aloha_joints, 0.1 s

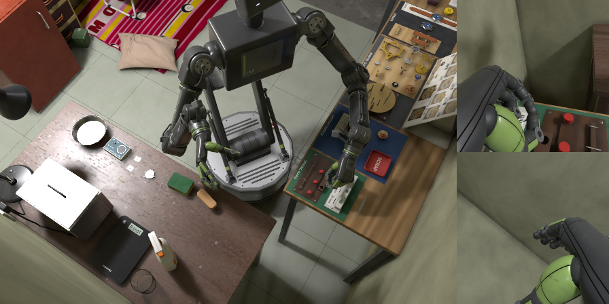R joints 31 34 11 138 24 -81 104, 491 -301 1249, 84 54 -7, 54 -84 6, 96, tips 15 -12 123, 21 106 124, 4 106 125, -13 107 122, -28 104 102. L joints 32 32 -37 91 68 -46 10, 539 75 869, -3 -58 -82, -91 36 -22, 0, tips 18 -40 106, 20 -51 108, 7 -44 67, -10 -42 59, -22 -41 54. Torso joints 427. Base. Camera 951 -455 2338, -42 15 -90, 40 92 -3
[0.561, 0.560, -0.642, 1.597, 1.184, -0.797, 0.180, 0.00, 0.018, -0.040, 0.106, 0.020, -0.051, 0.108, 0.007, -0.044, 0.067, -0.010, -0.042, 0.059, -0.022, -0.041, 0.054, 0.539, 0.593, 0.195, 2.412, 0.411, -1.406, 1.819, 1.00, 0.015, -0.012, 0.123, 0.021, 0.106, 0.124, 0.004, 0.106, 0.125, -0.013, 0.107, 0.122, -0.028, 0.104, 0.102, 0.427, 0.000, 0.000, 0.000]

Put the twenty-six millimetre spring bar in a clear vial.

[0.570, 0.525, -0.596, 1.479, 1.341, -0.786, 0.121, 0.00, 0.018, -0.042, 0.106, 0.020, -0.049, 0.106, 0.007, -0.044, 0.067, -0.010, -0.041, 0.059, -0.021, -0.041, 0.054, 0.539, 0.593, 0.196, 2.412, 0.412, -1.406, 1.819, 1.00, 0.015, -0.012, 0.123, 0.021, 0.106, 0.124, 0.004, 0.106, 0.125, -0.013, 0.107, 0.122, -0.028, 0.104, 0.102, 0.427, 0.000, 0.000, 0.000]
